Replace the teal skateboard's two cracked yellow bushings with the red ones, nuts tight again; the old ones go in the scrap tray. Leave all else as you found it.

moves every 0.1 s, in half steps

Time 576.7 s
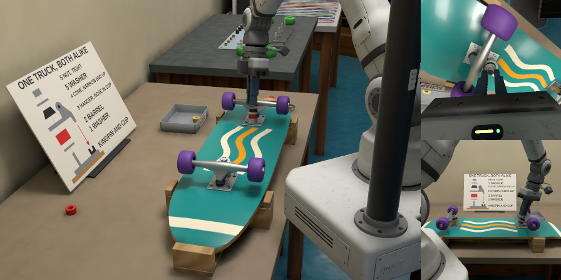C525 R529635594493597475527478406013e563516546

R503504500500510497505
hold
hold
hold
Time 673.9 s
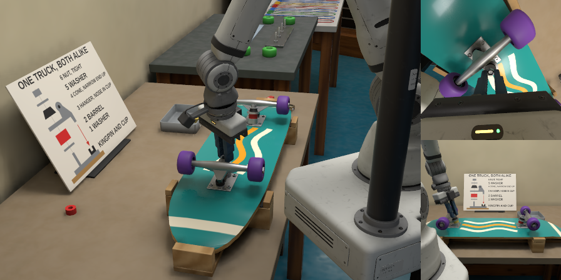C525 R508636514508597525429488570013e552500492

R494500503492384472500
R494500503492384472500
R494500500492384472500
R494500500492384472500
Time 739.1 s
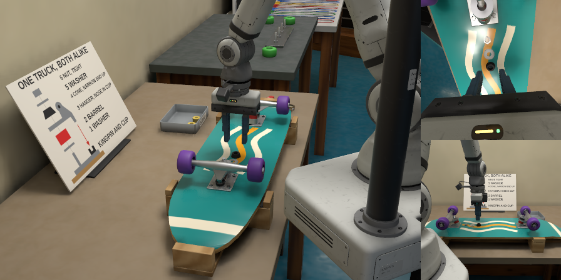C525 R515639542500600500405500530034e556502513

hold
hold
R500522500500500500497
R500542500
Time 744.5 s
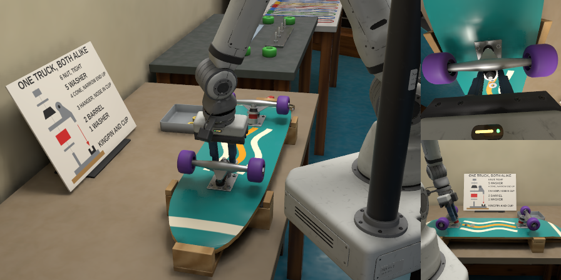C525 R507640514507597525404500528031e548502493

hold
hold
R500488497
R499466493
R501452504496500501503
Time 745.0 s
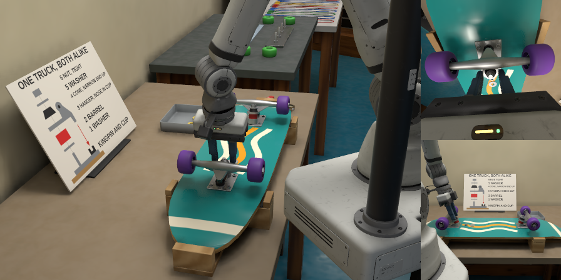C525 R507637514507597525404500527031e550500492

R511458534487500504500
R519482565477500505500
R524508585472500508500
R523534584474500508500
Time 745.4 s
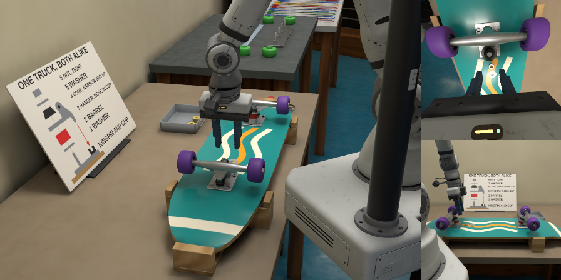C525 R510633524504599511404500528034e558498499

R520554572479500507500
R514550548487500504500
R507528524
hold
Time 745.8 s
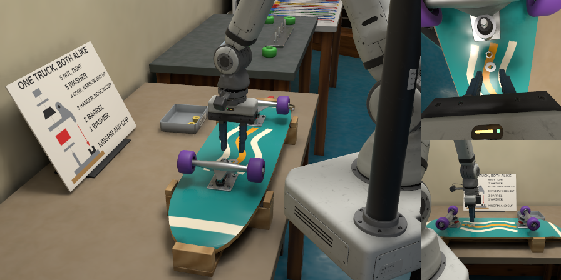C525 R513642535500600500404500528034e553502510

R501498499500500500500
hold
R500500500
R500504497500500500497
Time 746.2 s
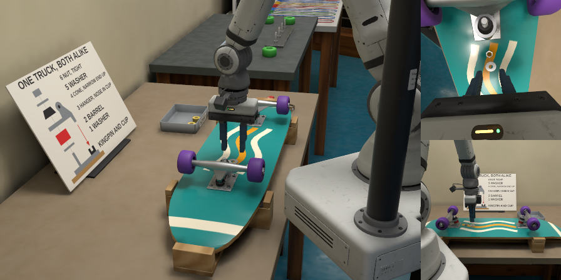C525 R513642535500600500404500528034e553502510

R499528499
R499552501
R499546501
R500522500
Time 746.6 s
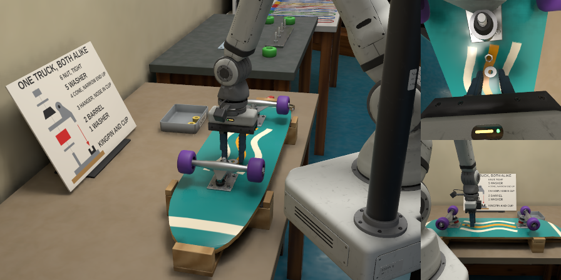C525 R513649535500600500404500528031e547506514

hold
hold
hold
R500502500500500500489
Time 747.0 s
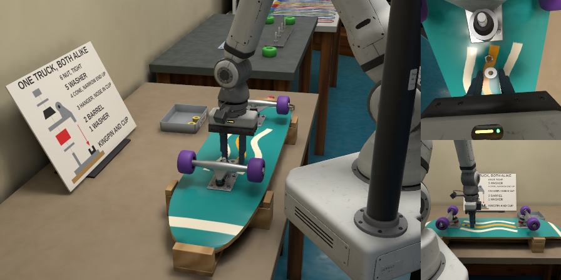C525 R513649535500600500404500528031e547506514

hold
hold
hold
hold
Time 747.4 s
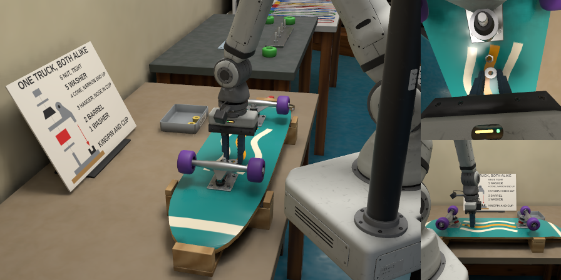C525 R513649535501600500404501528024e547506514

R500502500500500500494
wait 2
R500490500
R497472497
R496434484
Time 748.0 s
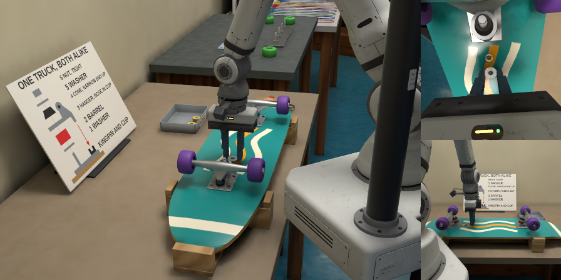C525 R513646534500600500404500528024e549505513

R492404466503500500500
R485396439510500499500
R478412418520500495500
R473448403530500488500
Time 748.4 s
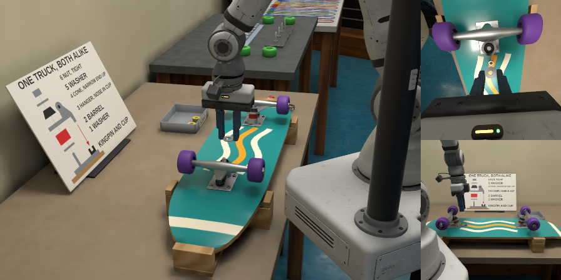C525 R509627521502599510404499528024e562496498

R472480408536500488500
R481500440527500493500
R492502477
hold
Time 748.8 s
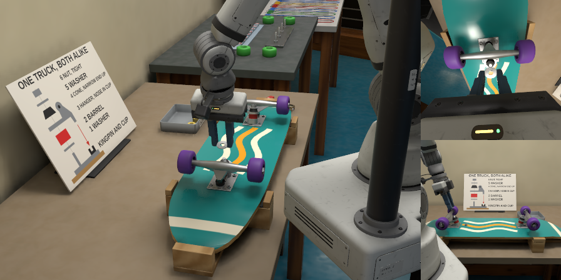C525 R506626511507596525404499528024e560496490

hold
hold
hold
R500500500
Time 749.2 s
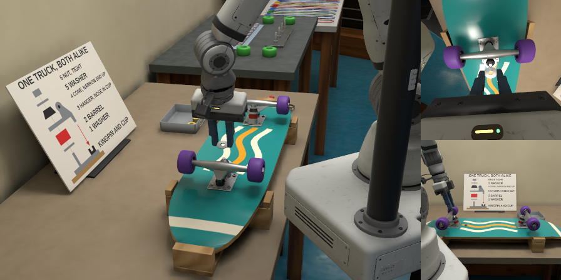C525 R506626511507597525404499528024e560496490

hold
hold
R503530506
R506556511
R503556511499500499500
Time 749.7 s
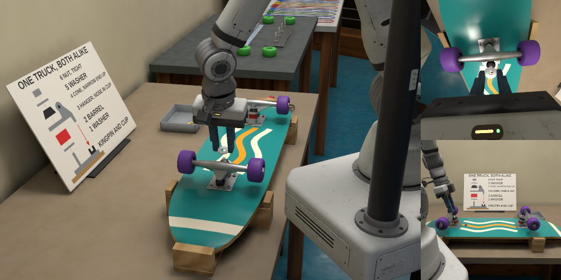C525 R507629512507597525404499528024e556498491

R501534507
R503520506
R503516506
R500514503
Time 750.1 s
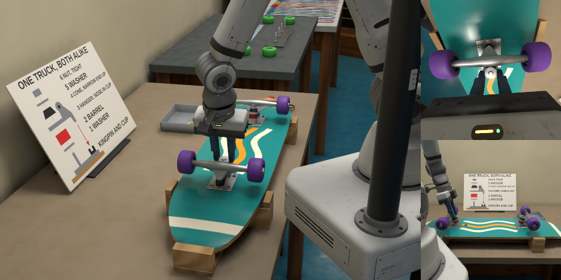C525 R507637514507597524404500528024e550500492

hold
hold
R500502500500500500510
R500500500500500500507
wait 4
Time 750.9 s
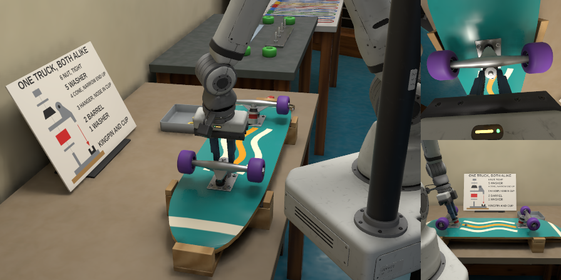C525 R507638514507597525404500528024e550500492

hold
hold
R500498500
R499482496
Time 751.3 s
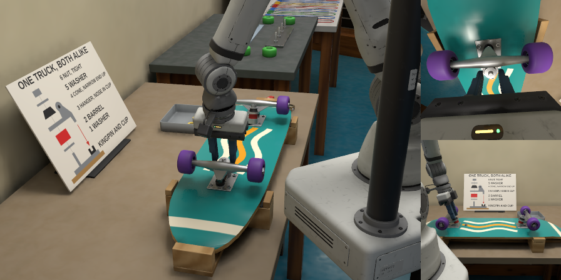C525 R507638514507597525404500528031e550500492

R499464493500494500492
R499458504493472498500
R503468520487446496500
R505484534482430496500
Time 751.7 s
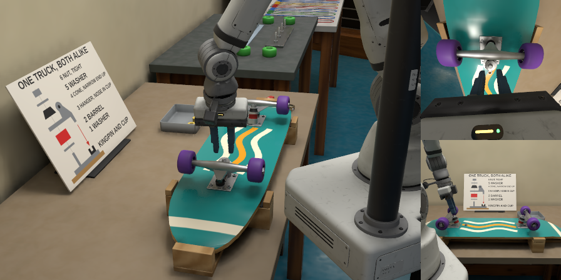C525 R507631515504598521401502510023e558497492

R508500540480422494500
R509514541480418494500
R508528543482418496500
R508544537482424496500
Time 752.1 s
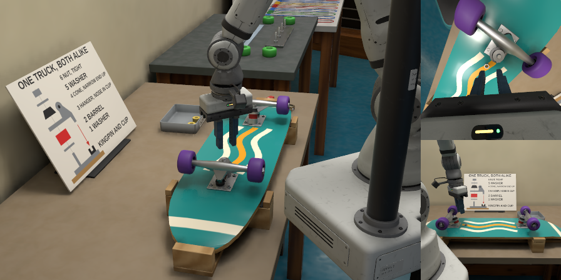C525 R508632522500600509407504462023e559498499

R508552531485436496500
R505538520490460498500
R503514509497482500500
hold
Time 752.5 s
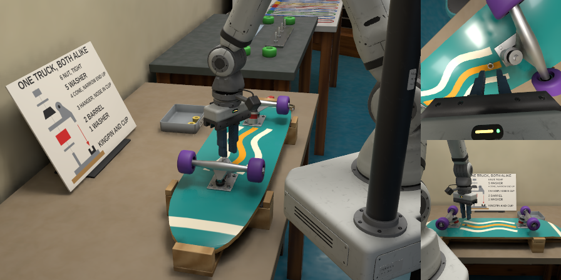C525 R510640527500600500428500431023e553501506

hold
hold
R501520499
R501540499500498500500
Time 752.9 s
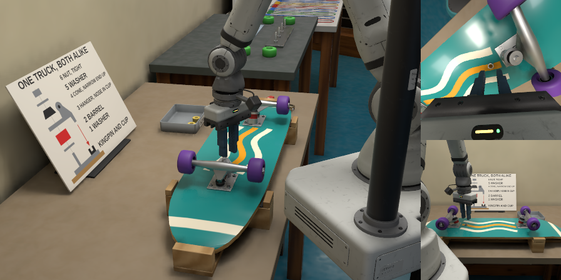C525 R510640527500600500428500430023e552502506

R501546499
R500536500
R501520499
R500510500
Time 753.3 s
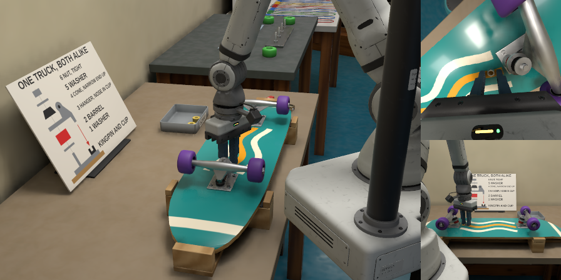C525 R510648527500600500429500430023e546505509

R500504500
hold
hold
R500500500500500500485
hold
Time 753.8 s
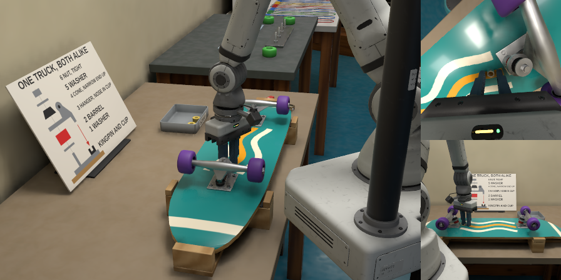C525 R510649527500600500429500430023e545506509

hold
hold
hold
hold
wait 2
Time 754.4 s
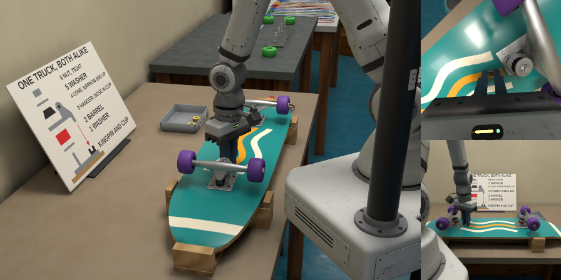C525 R510649527500600500429500430013e545506509

R500476500
R500452497
R499430487504500499500
R495422474511500497500
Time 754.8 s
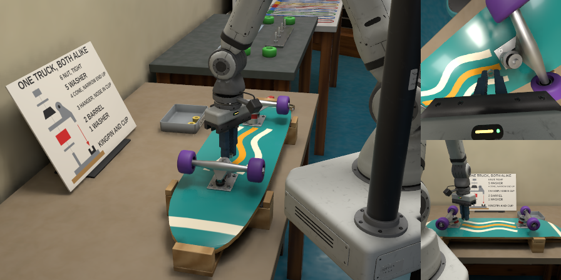C525 R510641526500600501429501430013e552501505

R486416460518500493500
R484422449524502493500
R482456442528502492500
R482494442527502493500
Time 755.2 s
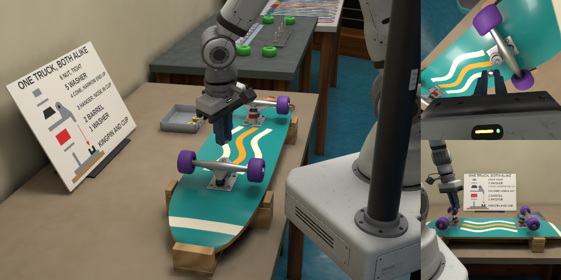C525 R507627515505598520429518432013e561496493

R485512462517502495500
R493506484
R501500499500500500500
hold
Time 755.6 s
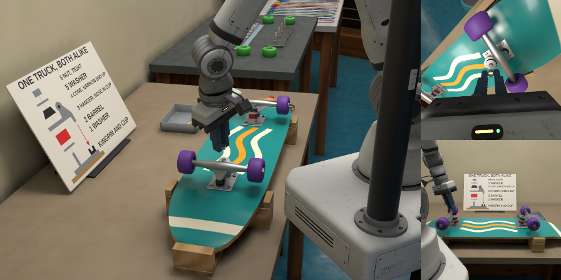C525 R505628512507597525429522434013e558497490

hold
hold
hold
hold
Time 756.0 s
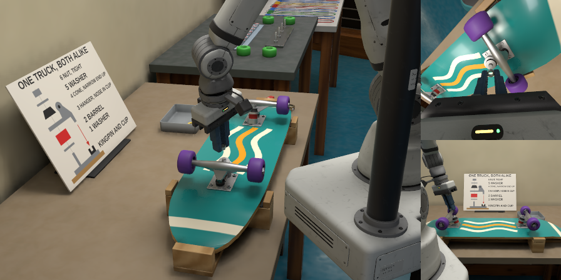C525 R505628512507597525429522433013e558497490

R503524506
R506544511
R506542511
R503522506
